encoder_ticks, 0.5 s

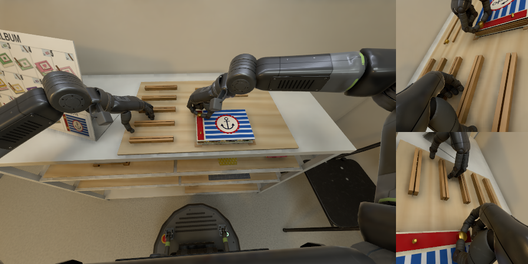R joints 115 37 -108 110 88 -42 20, 478 -32 893, 0 1 -100, 55 84 1, 4, tips 18 33 106, 18 59 109, 7 45 63, -10 43 55, -22 42 50. L joints 75 62 -61 120 78 -66 10, 460 187 883, 1 0 -100, -70 71 -1, 69, tips 15 -5 124, 21 -89 125, 5 -89 125, -13 -89 122, -27 -92 108. Torso joints 198. Base. Head -3 47. Camera 139 -4 1271, 57 -4 -82, -5 -100 1
3354,2464,823,3303,3046,1565,2279,4,18,33,106,18,59,109,7,45,63,-10,43,55,-22,42,50,2902,2751,1353,3416,2938,1300,2167,69,15,-5,124,21,-89,125,5,-89,125,-13,-89,122,-27,-92,108,198,0,0,2048,2013,2583

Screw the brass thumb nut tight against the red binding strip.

3385,2414,806,3380,2793,1404,2825,0,20,53,94,22,38,94,7,45,63,-10,44,55,-21,42,50,2897,2752,1350,3416,2935,1303,2166,69,16,-6,124,21,-88,125,5,-89,125,-13,-89,122,-27,-92,109,198,0,0,2048,2013,2583
